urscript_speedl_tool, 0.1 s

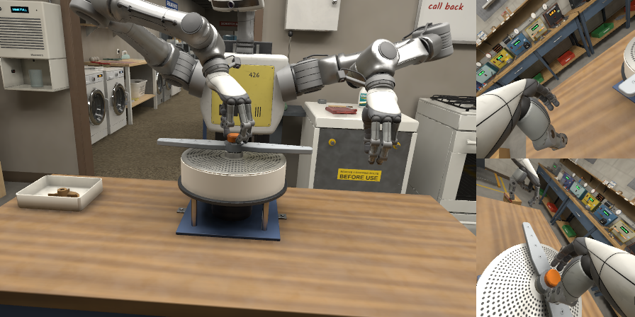R -1 210 832, 0 100 0, 56 0 -83, 45, tips 14 20 134, 26 82 136, 7 81 136, -11 44 71. L 317 230 784, 0 100 0, 6 0 100, 58, tips 13 -14 134, 25 -88 136, 7 -88 136, -11 -43 71. Base. Camera 1245, 1 31 95, 100 -4 0

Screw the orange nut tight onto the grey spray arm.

speedl(in_tool([-0.003, -0.003, 0.004, 0.01, 0.00, 0.04]), a=5) # right
rq_move(170) # right
set_thumb([0.000, 0.000, 0.000]) # right
set_index([0.000, -0.010, 0.000]) # right
set_middle([0.000, -0.010, 0.000]) # right
set_ring([0.000, 0.000, 0.000]) # right
speedl(in_tool([0.000, 0.000, 0.000, 0.00, 0.00, 0.00]), a=5) # left
rq_move(114) # left
set_thumb([0.000, 0.000, 0.000]) # left
set_index([0.000, 0.000, 0.000]) # left
set_middle([0.000, 0.000, 0.000]) # left
set_ring([0.000, 0.000, 0.000]) # left
set_base([0.000, 0.000, 0.00])
